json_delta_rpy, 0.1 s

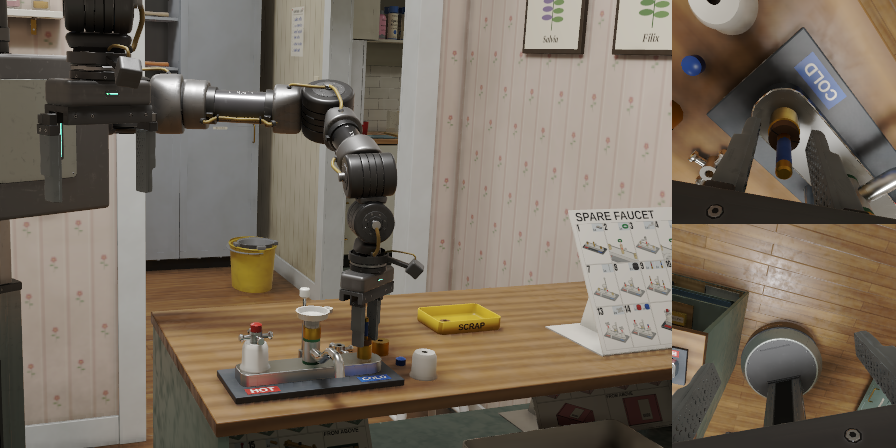R 599 -157 397, 0 0 -100, 0 -100 0, 110. L 547 414 75, 0 0 -100, 15 -99 0, 38. Base. Camera 1433 -717 550, -64 75 -19, 76 65 4

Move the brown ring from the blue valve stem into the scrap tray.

{"left": {"position": {"x": 0.2, "y": -0.2, "z": -0.4}, "grip": 0.16}}
